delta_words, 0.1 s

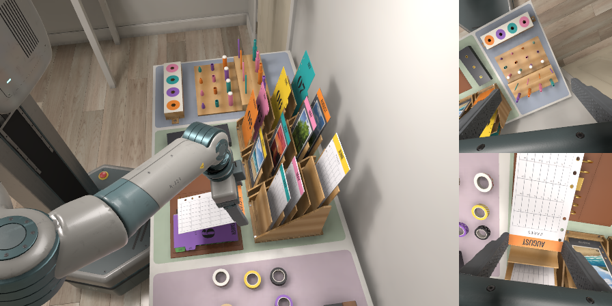R -11 770 389, 23 97 3, -11 0 99, 94. L -62 489 984, 0 100 0, 18 0 98, 128. Camera 909, -4 82 57, 100 5 0

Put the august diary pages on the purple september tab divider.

R left 17 down 56 near 2 tipnear 1 tipleft 10 close 3 L right 0
